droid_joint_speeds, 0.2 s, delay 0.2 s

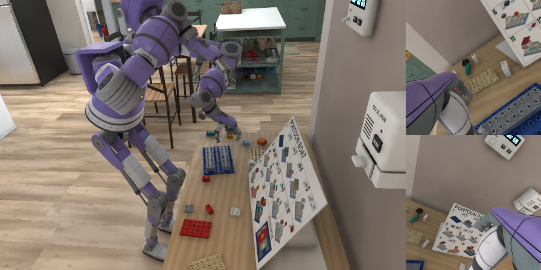R joints 121 49 -56 126 -103 108 -111, 443 -153 420, 0 0 -100, 100 0 0, 96, tips 15 -12 123, 21 106 124, 4 106 125, -13 107 122. L joints 105 20 -113 117 38 -96 128, 427 33 70, -1 1 -100, -93 -38 0, 48, tips 15 -3 124, 15 -88 123, 6 -44 74, -10 -40 66. Torso joints 416. Base. Camera 789 -979 761, -37 77 -52, 92 39 -7

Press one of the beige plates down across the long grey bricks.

[-0.02, 0.01, -0.01, 0.01, -0.01, -0.01, 0.00, 0.00, 0.000, 0.000, 0.000, 0.000, 0.000, 0.000, 0.000, 0.000, 0.000, 0.000, 0.000, 0.000, 0.02, 0.06, 0.00, -0.65, -0.02, 0.66, -0.53, 0.65, 0.002, 0.000, 0.001, -0.001, 0.015, -0.022, 0.000, 0.000, 0.000, 0.000, 0.000, 0.000, 0.006, 0.000, 0.000, 0.00]
